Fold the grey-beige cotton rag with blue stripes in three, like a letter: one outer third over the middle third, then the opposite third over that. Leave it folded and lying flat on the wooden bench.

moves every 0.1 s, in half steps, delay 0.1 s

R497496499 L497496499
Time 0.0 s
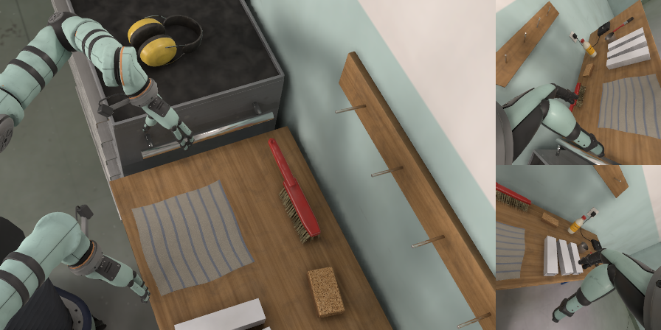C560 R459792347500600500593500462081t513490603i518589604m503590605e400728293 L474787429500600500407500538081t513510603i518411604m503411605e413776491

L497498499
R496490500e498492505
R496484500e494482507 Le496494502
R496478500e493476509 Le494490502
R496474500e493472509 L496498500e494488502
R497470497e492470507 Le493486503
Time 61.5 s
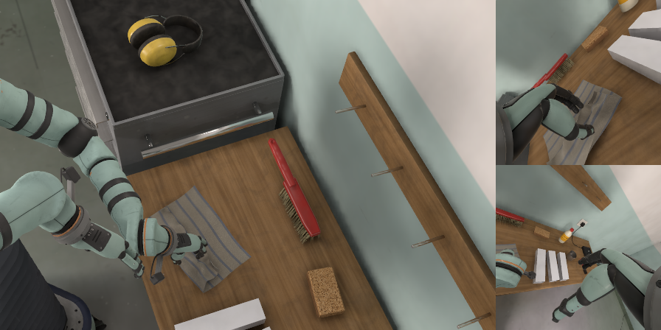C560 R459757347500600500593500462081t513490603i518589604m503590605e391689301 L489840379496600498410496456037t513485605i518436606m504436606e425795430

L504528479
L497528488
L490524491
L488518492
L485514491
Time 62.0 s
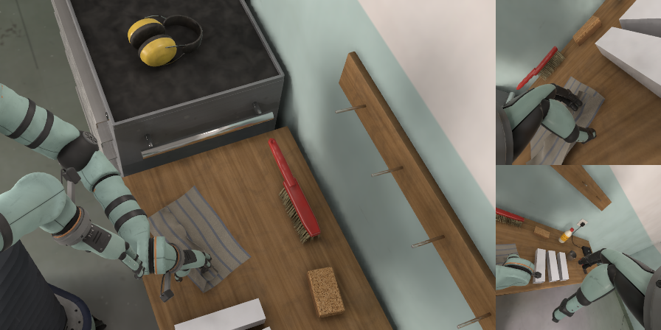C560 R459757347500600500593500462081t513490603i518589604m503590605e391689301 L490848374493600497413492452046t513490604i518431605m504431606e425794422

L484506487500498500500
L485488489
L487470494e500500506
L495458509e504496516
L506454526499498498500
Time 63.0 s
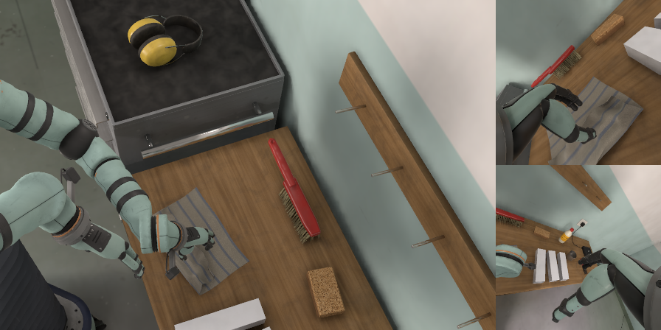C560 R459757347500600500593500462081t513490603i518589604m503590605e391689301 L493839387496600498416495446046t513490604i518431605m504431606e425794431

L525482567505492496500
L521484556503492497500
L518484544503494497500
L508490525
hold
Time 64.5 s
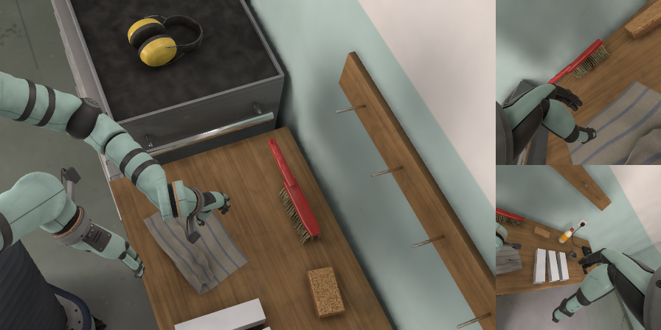C560 R459757347500600500593500462081t513490603i518589604m503590605e391689301 L501835405500600500421500439046t513490604i518431605m504431606e426791441

L514546503499506498500
L513552501499506498500
L509546501499504498500
L504538500
L500528500502502499500
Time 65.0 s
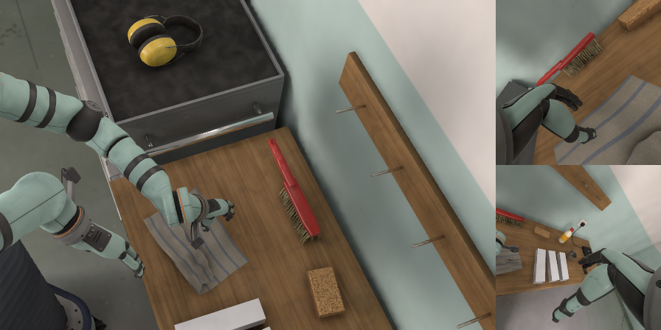C560 R459757347500600500593500462081t513490603i518589604m503590605e391689301 L504847406500600500419500442046t513490604i518431605m504431606e427791439

L497520499
L497516499
L497508499
hold
hold
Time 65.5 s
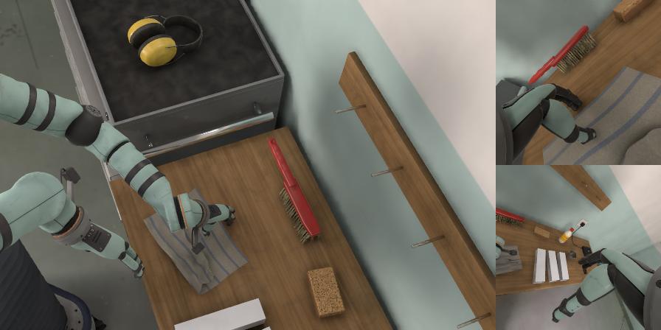C560 R459757347500600500593500462081t513490603i518589604m503590605e391689301 L505853406500600501418501443046t512490604i518431605m504431606e427791437

L495500498t500497501i500503500m500503500
L492500497t500494500i500505500m500505500
L492500497i500505500m500505500e502498504
L492500497t500496500i500505500m500505500
L492500497t500496500i500505500m500506500
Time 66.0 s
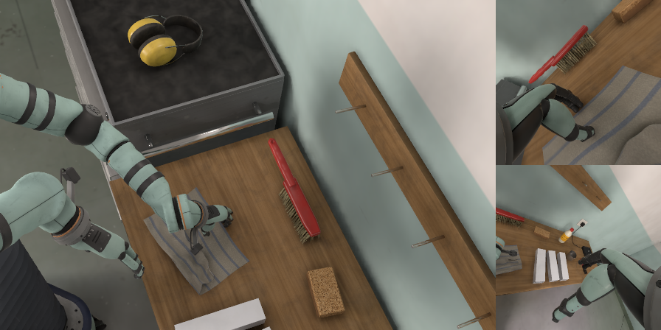C560 R458757347500600500593500462081t513490603i518589604m503590605e391689301 L504853405500600501418500443037t513486604i518436606m504436606e427791437

L492500497t500496500i500506500m500506500
L492500497t500496500i500506500m500506500
L491500495t500496500i500506500m500506500
L491500495t500496500i500506500m500506500
L492500497i500506500m499506500
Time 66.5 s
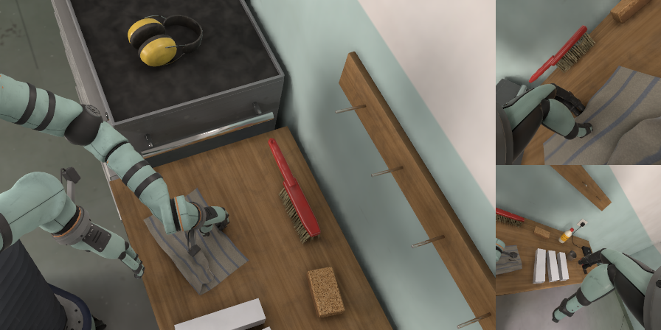C560 R459757347500600500593500462081t513490603i518589604m503590605e391689301 L502853404500600500418500443022t512479604i518445606m504445606e427792438

L492500497t500497501i500506500m499506500
L490500496t500497500i500506499m500506499
L490500496t500496500i500507499m500506499
L492500497t500496500i500506500m500506500
L492500497m500505500
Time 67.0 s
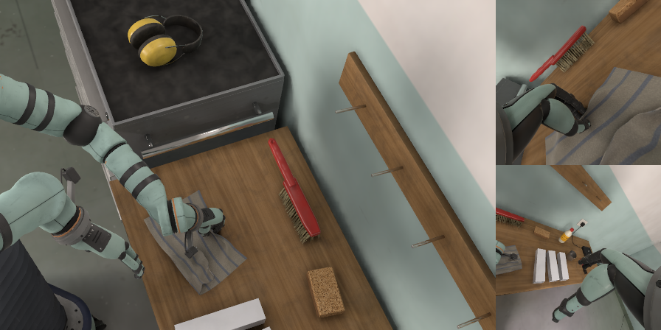C560 R459757347500600500593500462081t513490603i518589604m503590605e391689301 L501853403500600501418501443007t513473604i518454605m503454605e426792438

L492500497t500497501i500505500m500505500
L492500497t500496500i500506498m500506499
L494502496t500494500i500506498m500506499
Lt500495500i499504499m501504499
L495502498t501489497i498506498m501505498
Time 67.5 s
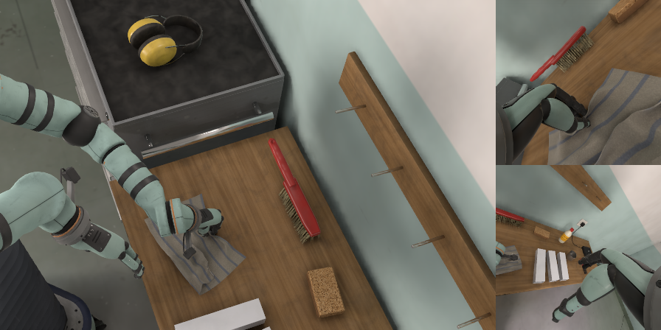C560 R459757347500600500593500462081t513490603i518589604m503590605e391689301 L500852403500600501418501443002t512472605i519457606m503458606e426793438

Lt502481493i498512495m501508496
Lt503475489i498516492m501511494
Lt503477490i498516493
hold
Lm501508496
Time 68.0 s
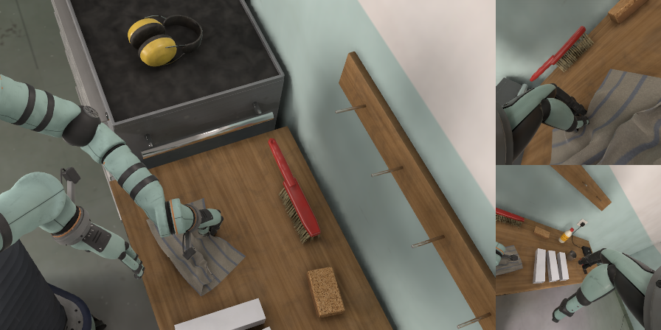C560 R459757347500600500593500462081t513490603i518589604m503590605e391689301 L500852402501600501418501443000t512469605i518458605m503461606e425793438

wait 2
Lt503477491
L496496500499500498500
L495476498504500494500
L490456496510500487500
L477444486513500480500
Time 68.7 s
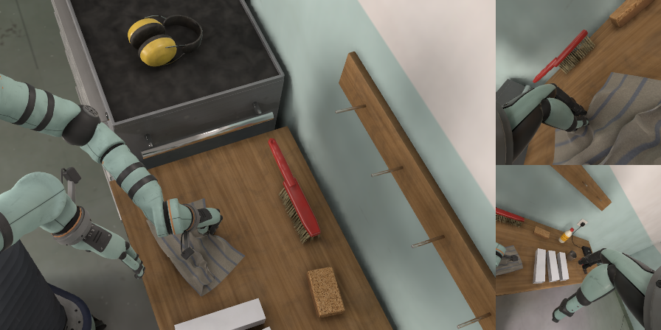C560 R459757347500600500593500462081t513490603i518589604m503590605e391689301 L500849402504600503418505443000t512469605i517458605m502461606e425793439

L464444476517498474500i499516492
L455456469521498472500
L452470466521500472500e477522479
L452490466521500472500e478520477
L454508467521500472500
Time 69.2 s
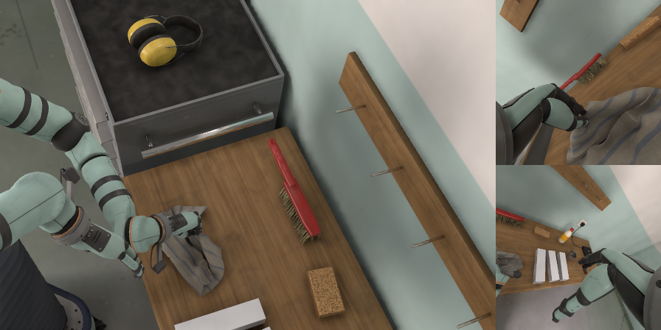C560 R458757347500600500593500462081t513490603i518589604m503590605e391689301 L490839396528594519423534446000t512468605i517458605m502461606e418799437

L458526472520500475500
L464534476515500479500
L473532481510500483500
L482524488507500491500
L491512495503500497500
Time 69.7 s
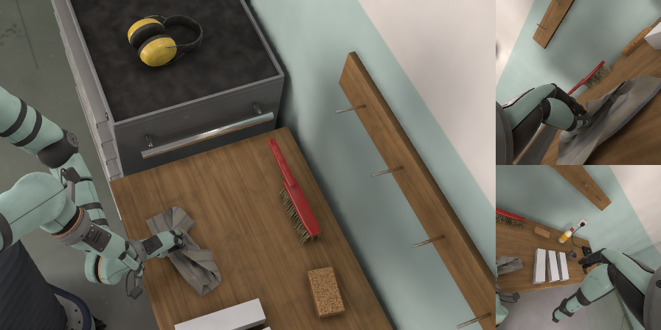C560 R459757347500600500593500462081t513490603i518589604m503590605e391689301 L482846390545583532432555452000t511468605i517458606m502461606e412804429

hold
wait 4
L498496501
hold
L498498501
Lm502508495
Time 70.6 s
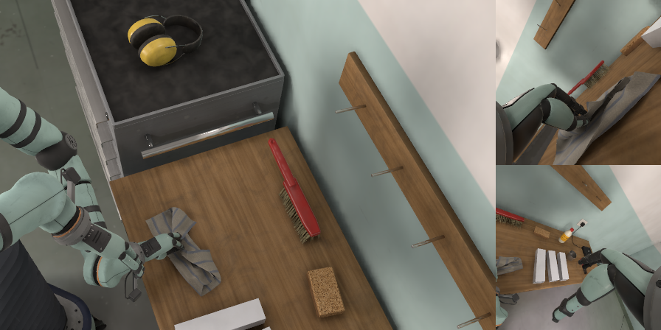C560 R459757347500600500593500462081t513490603i518589604m503590605e391689301 L482847390546583532432556452000t511468605i517457606m502461606e411805428

hold
hold
hold
Li498516493
Lt502486494i499509496m500503497
Lt501496498i500499499m499495499
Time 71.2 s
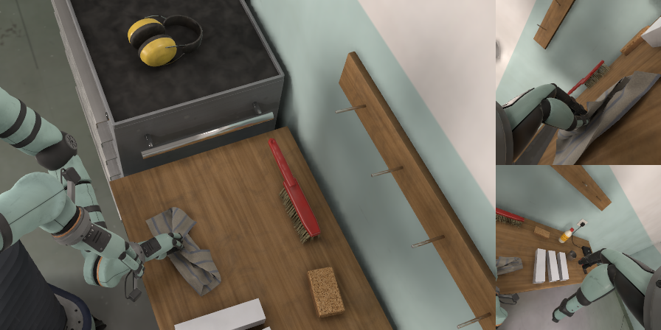C560 R459757347500600500593500462081t513490603i518589604m503590605e391689301 L482847390546583532432556452000t512468605i518457606m504460606e411805428

Lt500502499i499492500m499490500
Lt501502500m500491500
Li500490499m500493500
Li500495500m500498500
Li500499500
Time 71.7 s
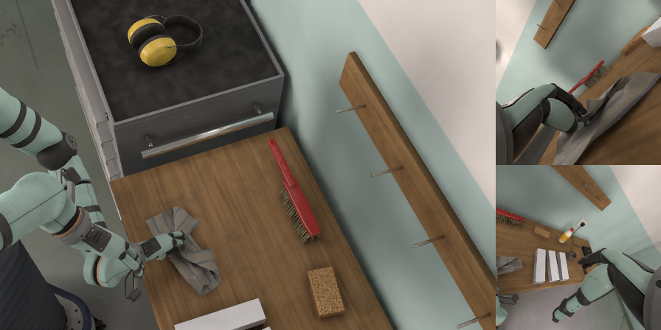C560 R459757347500600500593500462081t513490603i518589604m503590605e391689301 L482847390546583532432556452007t512470604i517451605m503450605e411805428

L497496499m500501500
L495494498
L492490497i500501500
L491488495
L491484495498500501500
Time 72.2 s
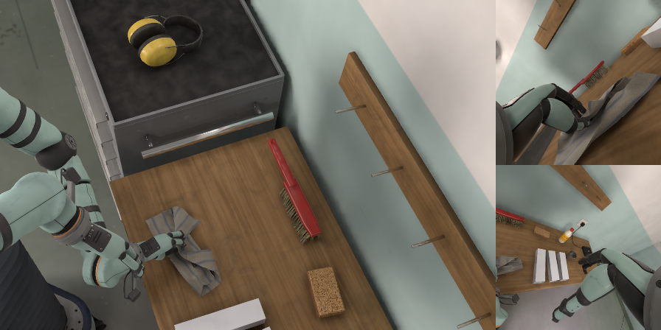C560 R459757347500600500593500462081t513490603i518589604m503590605e391689301 L481847389546583532432556452009t513471605i517450605m503450605e411805428

L495476498489500511500
L501470502482500518500e510492524
L504472505479502522500
L507478508477502522500
L511486511477502522500
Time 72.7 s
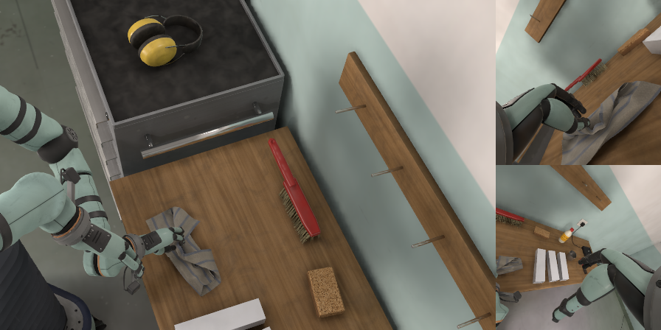C560 R459757347500600500593500462081t513490603i518589604m503590605e391689301 L481842389536591522426542447008t513471605i517450605m503450605e412804433

L512490513479502522500
L513494512479502522500
L514496514479502522500
L514498514479500523500
L512496513480500521500e516486517
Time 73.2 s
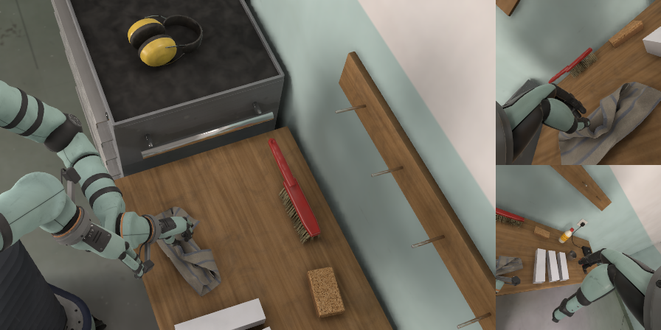C560 R459757347500600500593500462081t513490603i518589604m503590605e391689301 L484840392515599501419513443008t513471605i517450605m503450605e414802439

L507496506
L501496502496500502500
L497496499
hold
hold
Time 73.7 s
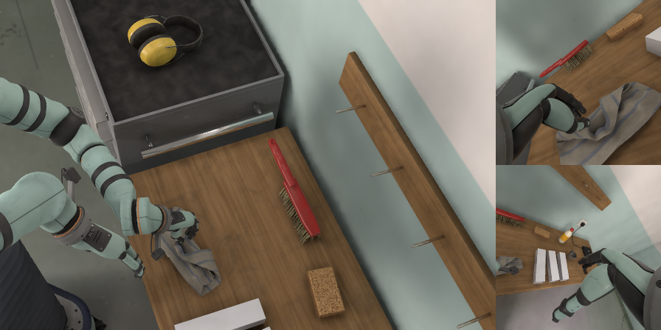C560 R459757347500600500593500462081t513490603i518589604m503590605e391689301 L486840393506599492418500442008t513471605i517450605m503450605e416800441

L494512502497502486500t500498500i500501500m500501500
L493528503491502473500t500497499
L493534503486502471500t501491498i500505499m500503499
L496532495482502473500t500498500i500501500m500501500
L505522485483502479500t500494498i500503499m500502499
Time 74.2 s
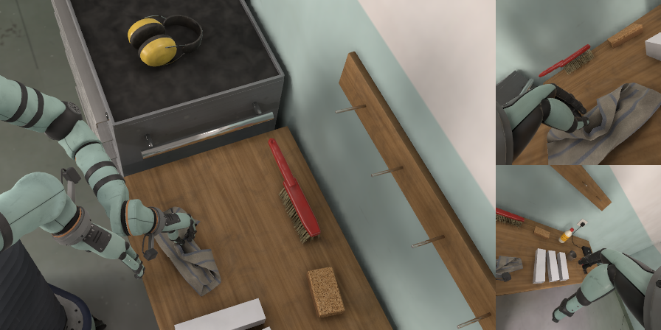C560 R459757347500600500593500462081t513490603i518589604m503590605e391689301 L485846394520597486418509443003t513468604i518452605m503451605e412801446

L513512478483502485500t499503501i500499501m500501501
L518502471485502489500t500503501
L522496469488502492500e519492484
L523492467
L524490464
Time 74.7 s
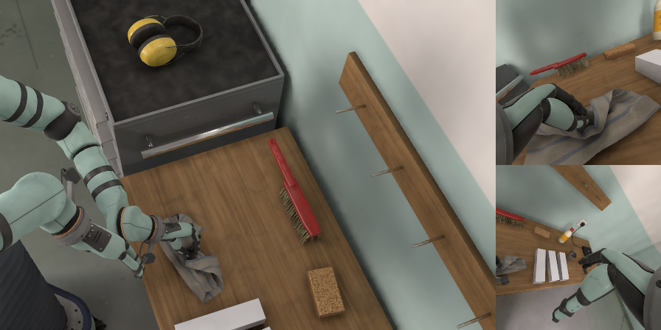C560 R459757347500600500593500462081t513490603i518589604m503590605e391689301 L490849387533590472419512443003t513468605i518452606m503453606e413801445

L516492459499502498500
L507492454
L500494452
L496494452
L493496451e509500459
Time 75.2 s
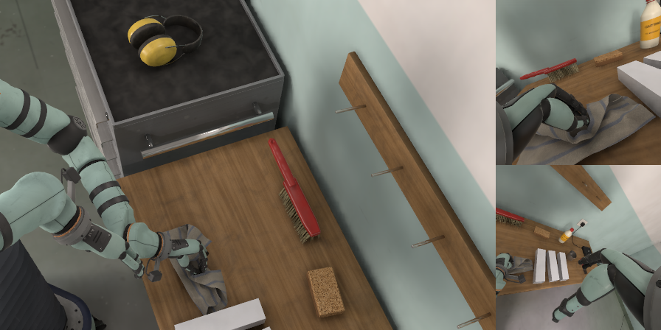C560 R459757347500600500593500462081t513490603i518589604m503590605e391689301 L494848376534589471418512443003t513468605i518452606m503453606e417800435

L491496452e509498459
L488492455e506500461
L486482460503498501500
L484464483507498506500
L481450508511500511500
